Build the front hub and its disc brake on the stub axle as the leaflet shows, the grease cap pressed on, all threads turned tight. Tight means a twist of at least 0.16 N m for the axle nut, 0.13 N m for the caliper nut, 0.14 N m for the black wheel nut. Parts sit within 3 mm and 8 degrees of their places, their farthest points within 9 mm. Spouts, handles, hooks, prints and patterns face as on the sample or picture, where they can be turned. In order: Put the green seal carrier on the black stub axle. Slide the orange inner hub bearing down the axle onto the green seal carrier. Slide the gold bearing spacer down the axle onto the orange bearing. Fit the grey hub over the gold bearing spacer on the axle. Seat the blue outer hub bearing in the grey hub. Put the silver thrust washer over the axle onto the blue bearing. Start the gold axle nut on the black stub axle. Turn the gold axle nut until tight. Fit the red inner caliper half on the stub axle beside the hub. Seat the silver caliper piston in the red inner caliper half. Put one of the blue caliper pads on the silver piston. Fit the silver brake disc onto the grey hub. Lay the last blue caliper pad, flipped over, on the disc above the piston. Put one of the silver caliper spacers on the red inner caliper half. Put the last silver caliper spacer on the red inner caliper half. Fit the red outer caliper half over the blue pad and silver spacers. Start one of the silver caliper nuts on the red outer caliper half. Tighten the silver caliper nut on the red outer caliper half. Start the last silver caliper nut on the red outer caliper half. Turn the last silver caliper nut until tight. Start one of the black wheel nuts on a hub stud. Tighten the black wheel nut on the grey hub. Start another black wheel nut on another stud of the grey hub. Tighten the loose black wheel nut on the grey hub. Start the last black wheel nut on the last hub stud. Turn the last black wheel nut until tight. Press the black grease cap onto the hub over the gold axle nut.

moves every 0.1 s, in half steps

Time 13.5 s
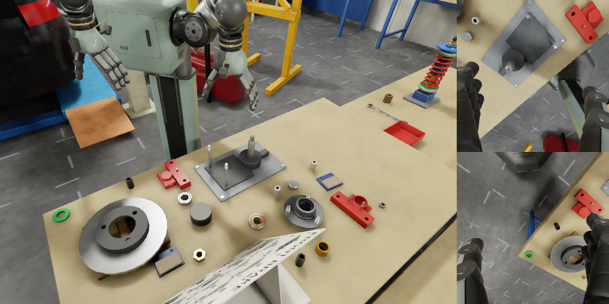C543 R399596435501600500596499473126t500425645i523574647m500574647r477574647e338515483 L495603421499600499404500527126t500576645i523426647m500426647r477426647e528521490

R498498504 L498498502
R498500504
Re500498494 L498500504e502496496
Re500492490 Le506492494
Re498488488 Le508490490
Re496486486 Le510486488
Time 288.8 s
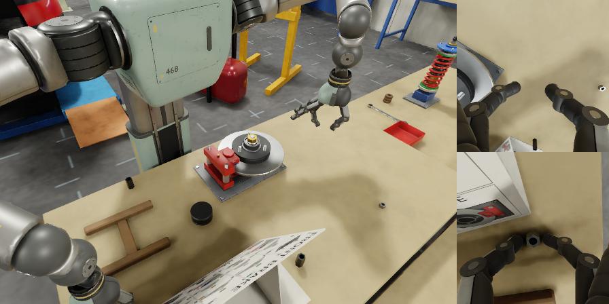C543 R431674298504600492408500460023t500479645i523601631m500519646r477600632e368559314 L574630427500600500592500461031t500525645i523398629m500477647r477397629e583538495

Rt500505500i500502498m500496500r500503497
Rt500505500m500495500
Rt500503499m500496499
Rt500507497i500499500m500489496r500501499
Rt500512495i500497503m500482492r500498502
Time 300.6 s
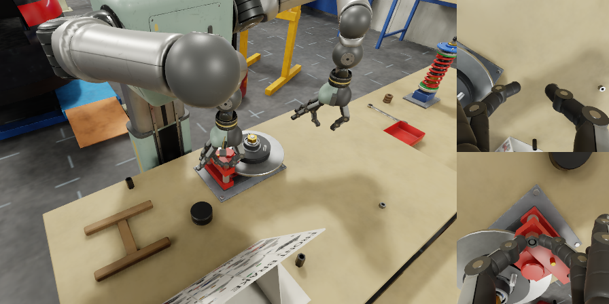C543 R495647399500600500401500513012t500484645i523584643m500513646r477579645e485542335 L575630427500600500592500461031t500525645i523398629m500477647r477397629e583537495

R498498500500570500500t500501500i500501500m500499500e498506496
R496498500500536500500t500500499m500501500
R496498500500514500500t500499500
R496498500500482500500m500500499
R498496500500432500500t500499500i500499501m500501500
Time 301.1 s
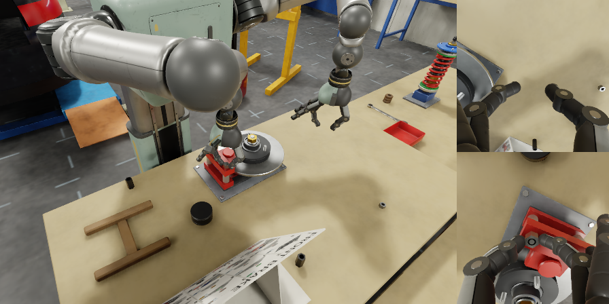C543 R494647399500600500409500541015t500482645i523584643m500515647r477579645e485543335 L575630427500600500592500461031t500525645i523398629m500477647r477397629e583538495

R498496500500394500500t500496500i500503498m500506500r500505498
R498494500500384500500t500493500i500510493m500509500r500514492e500476506
R496494500500384500500t500493500i500514490r500517489
R496496500500382500500t500497500m500503500r500515489
R498500498500382502500t500500499i500507495r500511492e500478508
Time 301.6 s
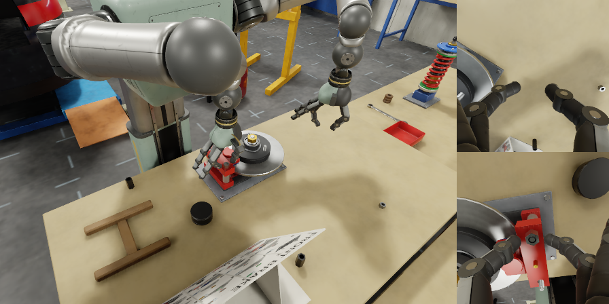C543 R494646399500600500419500441030t500475645i523595636m500523647r477595635e486538337 L575630427500600500592500461031t500525645i523398629m500477647r477397629e583538495

R498500498500382502500t500501500i500504496m500499500r500507494
R498498500502384500500t500501500i500504496
R498498502502382500500i500505495r500501499
R498500500500382500500r500504496e502478512
R498502500500382500500i500503498r500504496
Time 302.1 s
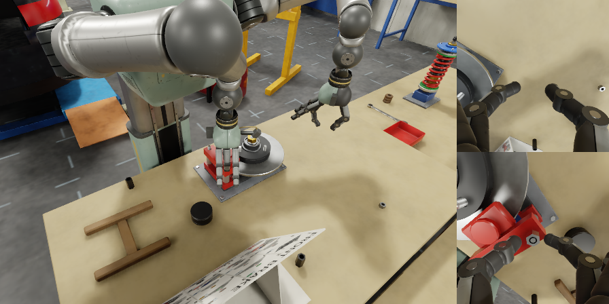C543 R495647399500600500516500401028t500476645i523601630m500522647r477600632e486532340 L575630427500600500592500461031t500525645i523398629m500477647r477397629e583538495

R498502500500382500500r500504496
R496504500500382502500r500502498
R498502500500398500500t500503500m500497500r500503497
R498500500500432500500t500505500m500495500
R496500500500464500500t500505500m500495500e500490508
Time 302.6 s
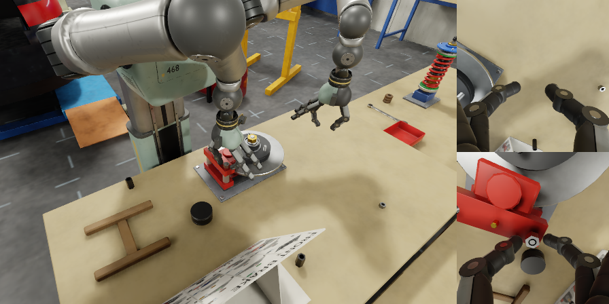C543 R495647399500600500589500455024t500478645i523603629m500520647r477599633e487528342 L575630427500600500592500461031t500525645i523398629m500477647r477397629e583537495

R498500500500486500500t500505500m500495500
Rt500505500m500495500
Rt500505500m500496500
Rt500503499i500499501m500495498
R496498500500522500500t500507497i500497503m500488495r500501499
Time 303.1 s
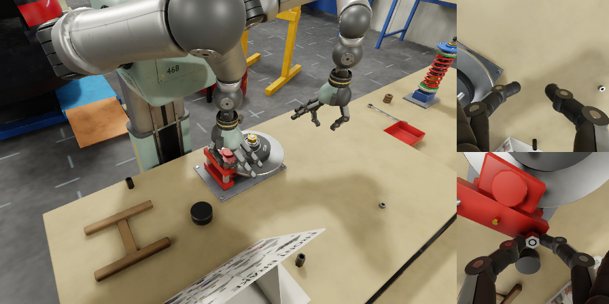C543 R495647399500600500592500460014t500483645i523603629m500515647r477599633e487527343 L575630427500600500592500461031t500525645i523398629m500477647r477397629e583538495

R496498500500568500500t500512494i500493506m500482491r500497502
R496498500500604498500i500492506r500495504
R496498500500616498500t500512495i500493506m500481492r500495504
R496498500500620498500i500494505r500497502
R496498500500620500500i500493504r500498501
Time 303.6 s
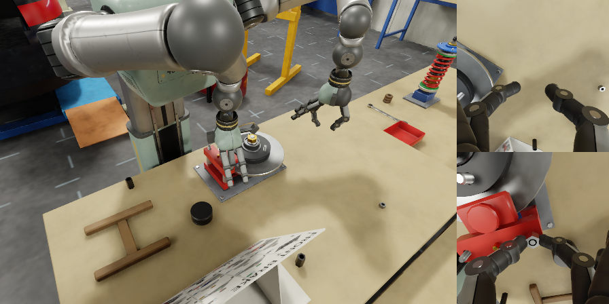C543 R495648399500600500538500407012t500484644i523594636m500514646r477591638e486533340 L575630427500600500592500461031t500525645i523398629m500477647r477397629e583538495

R496496500500618500500i500495503r500498501e498514492
R496498500500618498500r500497502
R496498502498620498500r500495503
R496496502500620500500
R496498502500618500500
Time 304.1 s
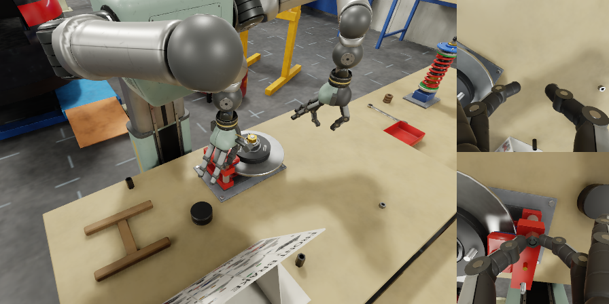C543 R495648399500600500426500433012t500484644i523584643m500513646r477585642e486538337 L575630427500600500592500461031t500525645i523398629m500477647r477397629e583538495

R496498502500618498500
R496498502500618498500r500498501e498514494
R496498502500618498500
R496498502500604500500t500507498i500503498m500490496r500499500
R496498502500570500500t500501500i500501500m500499500r500501500
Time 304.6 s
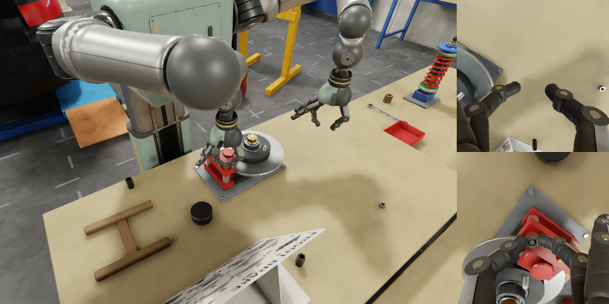C543 R495648399500600500406500533012t500484645i523584643m500513646r477583643e485543335 L575630427500600500592500461031t500525645i523398629m500477647r477397629e583538495

R496498502500536500500t500500499m500501500r500502499
R496498502500514500500t500500499m500501500
R496498500500480500500t500500499
R496496500500430500500t500500499i500499501m500501500
R496494498500396500500t500496500i500503498m500505500r500503498
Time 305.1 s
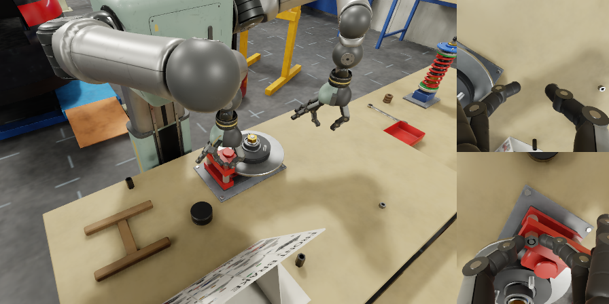C543 R494647399500600500403500526016t500481645i523585643m500515646r477585642e485543335 L575630427500600500592500461031t500525645i523398629m500477647r477397629e583538495

R498494500500384500500t500494500i500510493m500507500r500510493e500472506
R498494500500380500500t500494500i500514490r500512492
R498496500500380500500t500497500i500512492r500512491
R498498498500382500500t500499500r500509493
R498500498500380500500t500501500i500505496e500478508
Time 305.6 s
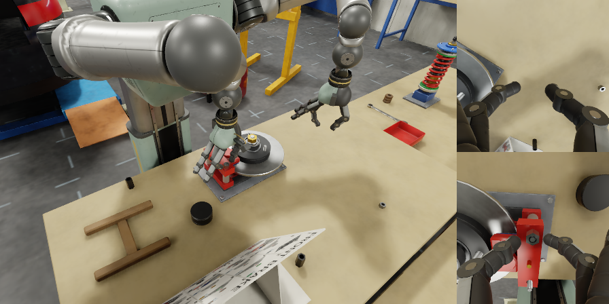C543 R495646399500600500433500426029t500475645i523596635m500522647r477598633e485537337 L575630427500600500592500461031t500525645i523398629m500477647r477397629e583538495

R498500500500382502500i500506494
R496498500500382502500r500503497
R498498500500382500500i500504497
R498502500502382500500i500502498e500480512
R498504500500382500500i500504496r500503497
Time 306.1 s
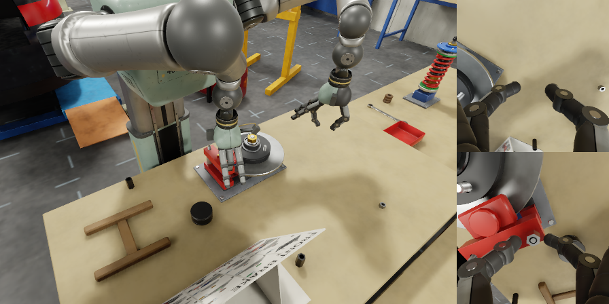C543 R495647399500600500536500407028t500476645i523600631m500522647r477600631e486531340 L575630427500600500592500461031t500525645i523398629m500477647r477397629e583538495

R498504500500380500500i500502498
R498502502500396500500t500502500m500497500r500503498
R498500500500432500500t500506500m500495500
R496498500500464500500t500509500
Rt500504500m500495500
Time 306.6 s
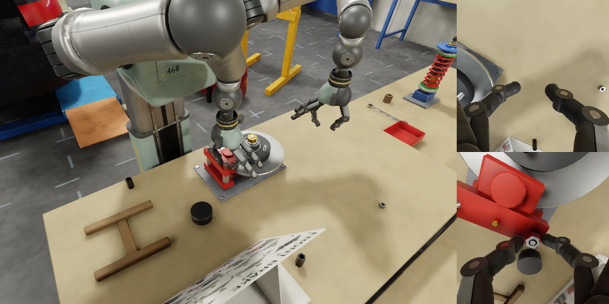C543 R495647399500600500591499459020t500481645i523602629m500518647r477602630e487528343 L575630427500600500592500461031t500525645i523398629m500477647r477397629e583538495

Rt500504500m500495500
R498500500500500500500t500501500m500498499
Rt500506498i500497502m500491496r500497502
Rt500510496i500494505m500485493r500494505
R498498500500522500500t500512495i500494505m500482492r500494505
R498498500500570500500i500494505m500483493r500494505
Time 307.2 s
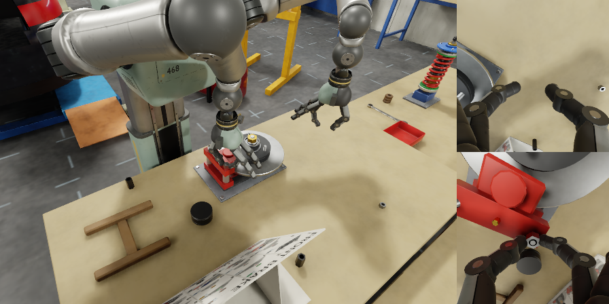C543 R495648399500600500589500455012t500484644i523598633m500514645r477598633e487529343 L575630427500600500592500461031t500525645i523398629m500477647r477397629e583538495

R498498500500606498500i500494505r500494505
R496498500500618498500i500493505r500493505e498518486
R496498500500618498500i500493504r500493504
R496498500500620500500i500493504r500493504
R496498500500620500500i500493504r500493504
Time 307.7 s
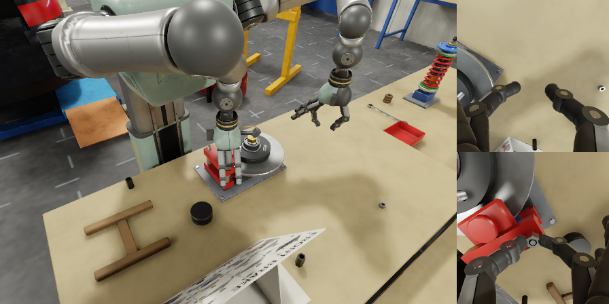C543 R495648399500600500504500400012t500484644i523588640m500514646r477588640e486534339 L575630427500600500592500461031t500525645i523398629m500477647r477397629e583538495

R496498500500620498500i500493504r500493504
R496498500500618498500i500493504r500493504e498516492
R496498502500618500500
R496498502500620500500
R496498502500620498500
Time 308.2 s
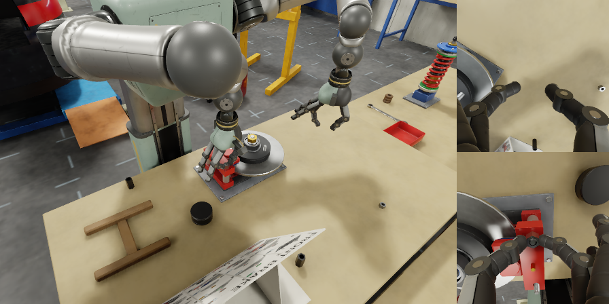C543 R495648399500600500412500452012t500484644i523580645m500514646r477579645e486540336 L575630427500600500592500461031t500525645i523398629m500477647r477397629e583538495

R496498502500620498500
R496498502500620500500e498516494
R496498502500602500500t500507498m500491497
R496498502500568500500t500501500m500499500
R496498502500536500500t500499500m500501500
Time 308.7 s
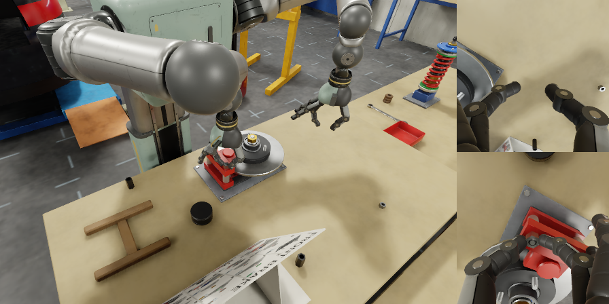C543 R495648399500600500410500544013t500483645i523579645m500514646r477579645e485544334 L575630427500600500592500461031t500525645i523398629m500477647r477397629e583538495

R496498502500514500500
R498498500500480500500t500500499m500501499
R498496500500430500500t500500499m500501500
R496496500500396500500t500496499m500504500
R496494500500382500500t500494500i500511494m500505501r500511494e502474512
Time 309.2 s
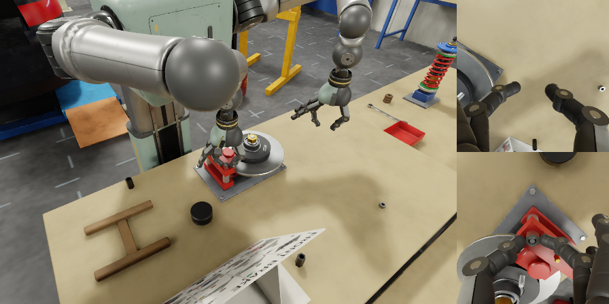C543 R495647399500600500400500507018t500481644i523579645m500516646r477579645e485543335 L575630427500600500592500461031t500525645i523398629m500477647r477397629e583538495

R498494500500380500500t500494500i500516490r500514492
R498496498500382500500t500496501i500517489m500503501r500514492
R498500498500382500500t500499500i500512491m500502500r500511492
R498500498500380500500i500509493r500508494e500478508
R498498500500380500500t500501500m500501500r500508493
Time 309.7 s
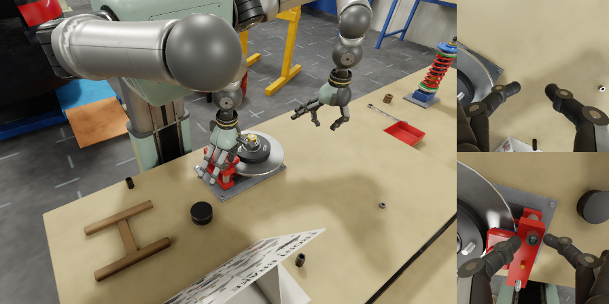C543 R495647399500600500450500413028t500476645i523599632m500521646r477596635e486536337 L575630427500600500592500461031t500525645i523398629m500477647r477397629e583538495

R498498500500380500500
R498500500500382502500i500501499r500504496
R496502502500382502500r500504497e502478510
R498502500500382500500
R498502500500380500500i500501499
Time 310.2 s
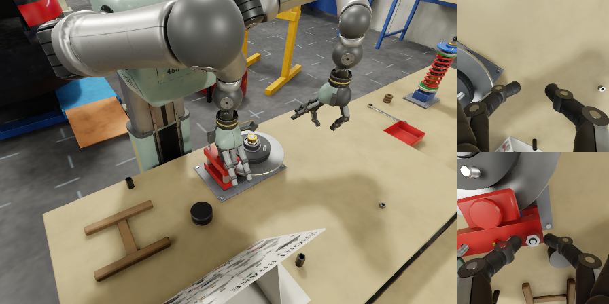C543 R495647399500600499556499417027t500477645i523602630m500522647r477601630e486531341 L575630427500600500592500461031t500525645i523398629m500477647r477397629e583538495

R498502502502396500500t500502500m500497500r500501499
R498502500500432500500t500504500m500495500
R498500498500464500500m500495500
Rt500504500m500495500
R496498500500498500500t500504500m500495500
